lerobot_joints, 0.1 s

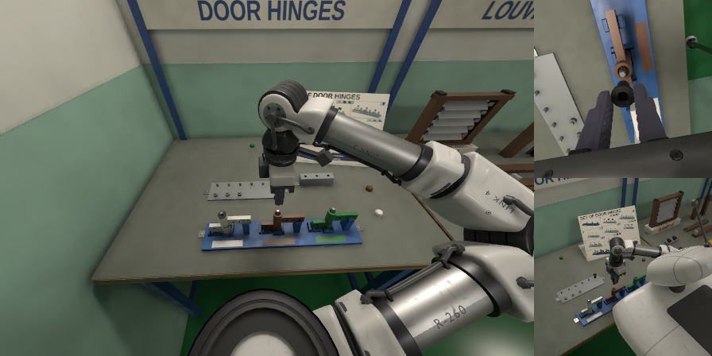R joints 78 104 -59 132 -60 102 -30, 541 -45 181, 3 -1 -100, -100 0 -3, 22. Torso joints 573. Base. Camera 252 -4 519, 72 -3 -69, -4 -100 0
{"j1.pos": 78.4, "j2.pos": 104.3, "j3.pos": -59.0, "j4.pos": 131.6, "j5.pos": -59.7, "j6.pos": 101.9, "j7.pos": -29.6, "grip.pos": 20, "t1.pos": 573.2, "forward.pos": 0.0, "left.pos": 0.0, "turn_left.pos": 0.0}

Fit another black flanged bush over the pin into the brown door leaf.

{"j1.pos": 78.4, "j2.pos": 104.3, "j3.pos": -59.1, "j4.pos": 131.7, "j5.pos": -59.7, "j6.pos": 101.9, "j7.pos": -29.5, "grip.pos": 18, "t1.pos": 573.2, "forward.pos": -0.1, "left.pos": -0.1, "turn_left.pos": 0.0}
